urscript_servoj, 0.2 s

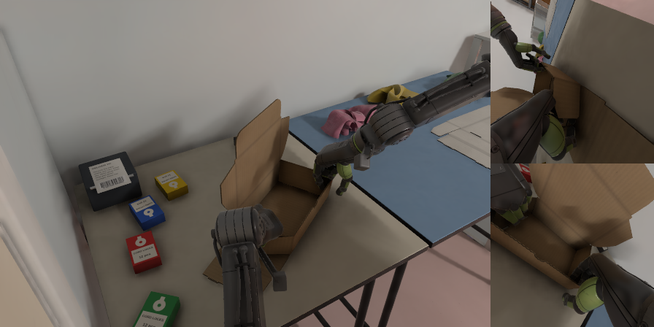R joints 103 21 -117 94 64 -49 63, 545 -27 47, 2 -8 -100, 91 41 -2, 15, tips 15 26 124, 15 69 126, 7 43 74, -10 40 66, -21 39 60. L joints 32 38 -26 101 62 -69 -63, 535 199 1, 49 10 -87, -14 99 3, 0, tips 10 -33 109, 20 -46 105, 6 -46 63, -10 -44 54, -22 -42 50. Torso joints 285. Base. Camera 70 495 616, 69 -42 -59, -54 -84 -3
servoj([1.7968, 0.3623, -2.0401, 1.6490, 1.1216, -0.8489, 1.1025]) # right
rq_move(216) # right
set_thumb([0.015, 0.026, 0.124]) # right
set_index([0.015, 0.069, 0.126]) # right
set_middle([0.007, 0.043, 0.074]) # right
set_ring([-0.010, 0.040, 0.066]) # right
set_little([-0.021, 0.039, 0.060]) # right
servoj([0.5581, 0.6618, -0.4567, 1.7571, 1.0906, -1.2022, -1.0970]) # left
rq_move(255) # left
set_thumb([0.010, -0.033, 0.109]) # left
set_index([0.020, -0.046, 0.105]) # left
set_middle([0.006, -0.046, 0.063]) # left
set_ring([-0.010, -0.044, 0.054]) # left
set_little([-0.022, -0.042, 0.050]) # left
set_torso([0.285])
set_base([0.000, 0.000, 0.0000])

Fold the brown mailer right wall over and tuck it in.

servoj([1.8044, 0.3348, -2.0535, 1.6430, 1.1018, -0.8935, 1.1135]) # right
rq_move(218) # right
set_thumb([0.015, 0.026, 0.125]) # right
set_index([0.014, 0.066, 0.125]) # right
set_middle([0.007, 0.043, 0.073]) # right
servoj([0.5365, 0.6555, -0.4554, 1.7147, 1.1183, -1.1852, -1.1266]) # left
set_thumb([0.020, -0.055, 0.094]) # left
set_index([0.023, -0.034, 0.096]) # left
set_middle([0.006, -0.045, 0.063]) # left
set_ring([-0.010, -0.043, 0.055]) # left
set_little([-0.021, -0.041, 0.051]) # left
set_base([0.000, 0.000, -0.0001])
